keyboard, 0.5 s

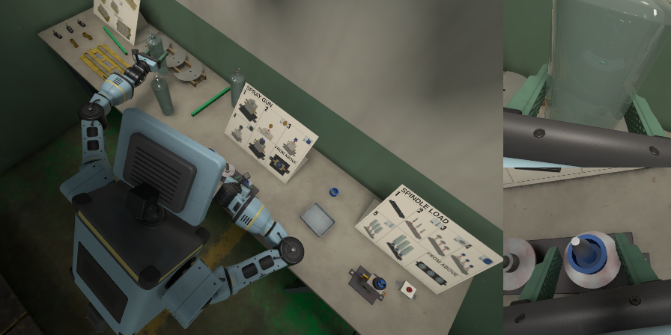R 50 1103 458, 38 73 56, 83 1 -56, 59. L -406 997 1136, 45 1 89, 89 -1 -45, 73. Base. Camera 1190, 6 90 44, 100 -7 0

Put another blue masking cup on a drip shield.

R> a7 r14 s10 L> x10
